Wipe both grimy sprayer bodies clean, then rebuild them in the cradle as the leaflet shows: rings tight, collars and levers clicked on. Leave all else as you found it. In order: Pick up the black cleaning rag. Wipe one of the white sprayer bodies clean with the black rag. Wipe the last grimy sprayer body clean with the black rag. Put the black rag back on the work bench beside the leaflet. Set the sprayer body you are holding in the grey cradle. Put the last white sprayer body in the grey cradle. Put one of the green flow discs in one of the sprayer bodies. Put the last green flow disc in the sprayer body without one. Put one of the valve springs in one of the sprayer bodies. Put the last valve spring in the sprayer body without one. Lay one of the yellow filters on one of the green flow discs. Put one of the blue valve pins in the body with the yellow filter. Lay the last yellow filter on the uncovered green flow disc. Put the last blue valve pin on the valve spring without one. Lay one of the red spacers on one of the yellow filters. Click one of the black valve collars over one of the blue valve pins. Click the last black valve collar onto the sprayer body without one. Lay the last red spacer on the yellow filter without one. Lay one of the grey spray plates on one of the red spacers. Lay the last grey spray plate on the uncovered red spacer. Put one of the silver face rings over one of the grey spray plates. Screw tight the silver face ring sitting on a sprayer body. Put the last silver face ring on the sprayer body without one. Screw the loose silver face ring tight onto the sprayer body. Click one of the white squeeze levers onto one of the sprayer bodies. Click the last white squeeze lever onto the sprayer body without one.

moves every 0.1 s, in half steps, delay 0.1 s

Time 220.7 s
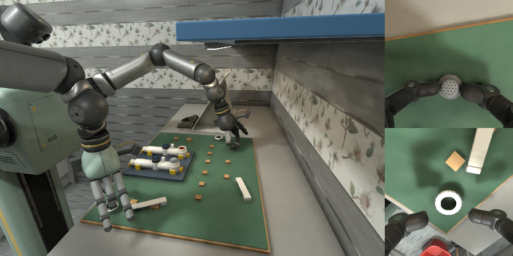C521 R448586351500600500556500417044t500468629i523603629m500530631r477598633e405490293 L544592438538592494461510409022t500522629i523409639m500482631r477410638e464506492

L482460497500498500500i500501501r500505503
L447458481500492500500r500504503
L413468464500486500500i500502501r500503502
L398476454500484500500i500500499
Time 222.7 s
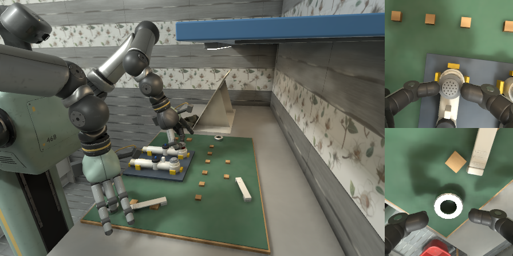C521 R449590351500600500556500417044t500468629i523603629m500530631r477598633e408492293 L490580415538592503485510402022t500522629i523418643m500482631r477417643e454486479

R497512501500500500500 L497504501
L497504503
hold
L499502502
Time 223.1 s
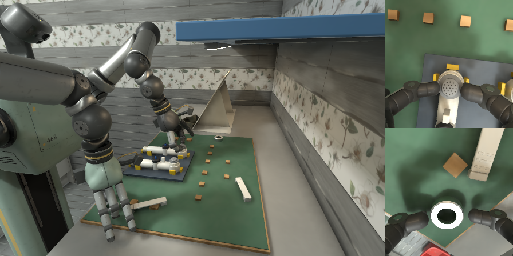C521 R448593351500600500556500417044t500468629i523603629m500530631r477598633e409493293 L490582415538592503485510402022t500522629i523418643m500482631r477417643e455487479

L500502500
hold
hold
Rt500506500m500496500 Lt500499499m500503498
Rt500507500m500495500 Lt500499500m500501500
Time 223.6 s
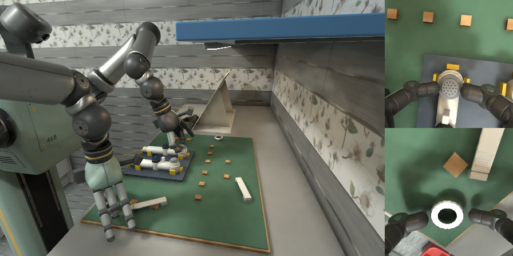C521 R449593351500600500556500417043t500469629i523603629m500529631r477598633e409493293 L490582414538592503485510402022t500522629i523418643m500482631r477417643e455487479

Rm500495500 Lt500501500m500499500
Rt500504500m500495500
Rt500501500m500498500 Lt500502500m500498500
Rt500500499i500499501m500497498 Lt500502500m500498500
